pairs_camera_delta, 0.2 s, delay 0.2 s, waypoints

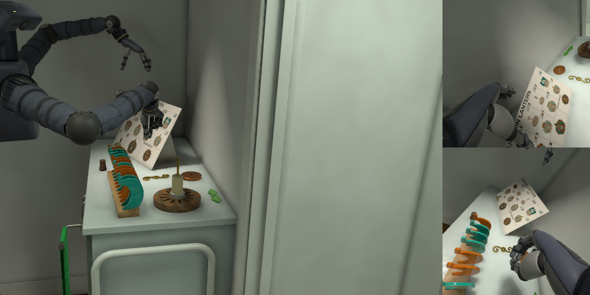R -278 -44 1596, -10 93 34, 3 -34 94, 0, tips 16 42 121, 23 55 124, 6 56 123, -10 41 65, -21 39 58. L -397 -364 1962, -4 96 29, -100 -5 3, 96, tips 15 12 123, 21 -106 124, 4 -106 125, -13 -107 122, -28 -104 102. Base. Camera 1592, 5 -96 -28

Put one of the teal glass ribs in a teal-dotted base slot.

R: position x=-92 y=-4 z=+75 rotation rx=+3.5 ry=-11.6 rz=-11.7 grip=+11 thumb thumb_x=-1 thumb_y=-8 thumb_z=+3 index index_x=+0 index_y=+5 index_z=+1 middle middle_x=+0 middle_y=+4 middle_z=+2 ring ring_x=+0 ring_y=+0 ring_z=+1 little little_x=+0 little_y=-1 little_z=+1 | L: position x=+0 y=+0 z=+1 rotation rx=+0.2 ry=-0.5 rz=+0.0 thumb thumb_x=+0 thumb_y=+0 thumb_z=+0 ring ring_x=+0 ring_y=+0 ring_z=+0 | base forward=+0 left=+0 turn_left=+0.0
